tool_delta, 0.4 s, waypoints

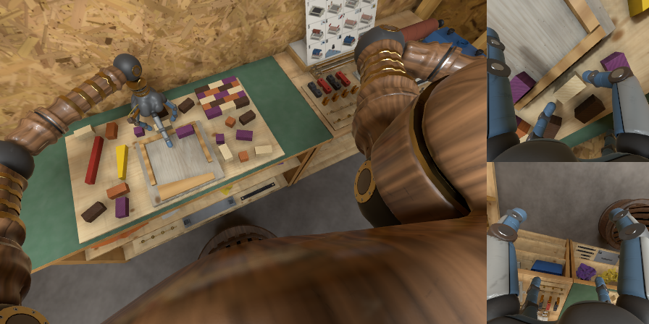R 680 608 245, 0 100 0, -100 0 10, 195, tips 0 -110 179, 109 0 179, 0 109 179, -109 0 179. L -364 775 548, 3 100 -6, -88 0 -47, 84, tips 0 52 179, 143 0 160, 0 -52 179, -146 0 158. Base. Camera 836, 0 91 42, 100 0 0

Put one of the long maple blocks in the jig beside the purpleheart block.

R500500500t500500500i500500500r500500500 L498501520500500500499t500500499i502500498m500500500r500500500 B500500499
